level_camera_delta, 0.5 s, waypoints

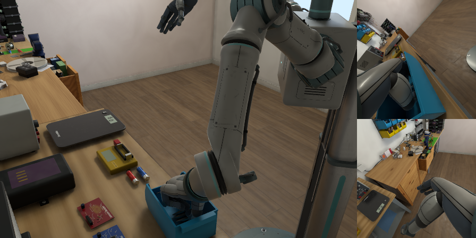R -33 246 1157, -32 73 -61, -63 32 71, 93, tips 15 -10 122, 21 103 119, 4 105 123, -13 105 119, -28 101 98. L 15 520 509, -6 100 -3, 48 0 -88, 0, tips 17 -38 104, 19 -55 103, 7 -34 78, -8 -30 70, -17 -30 62. Camera 1407, 0 48 88, 100 0 0

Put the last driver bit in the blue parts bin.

R500500500 L500498500500500500504t500507501i499491501m499499505r499499506l500498507
